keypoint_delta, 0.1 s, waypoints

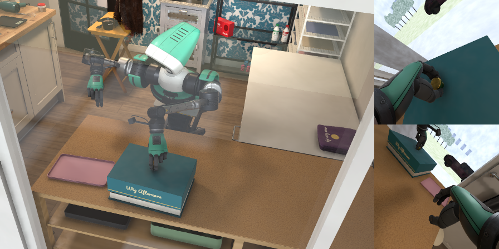R -367 1013 1531, 3 98 -21, 12 -21 -97, 37, tips 15 21 125, 24 73 125, 7 73 125, -10 40 66, -21 39 60. L -69 1047 1134, 3 100 -2, -10 2 100, 21, tips 15 -28 124, 24 -64 125, 6 -62 125, -10 -43 56, -22 -42 51. Base. Camera 1993, 4 59 81, 100 -7 0

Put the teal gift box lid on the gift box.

R500499501500501504501499495t500499500i500500500m500500500r500501499l500500500 L501502499499499486496500516t500491498i499505499m500506498r500500500l500500500 B500500500
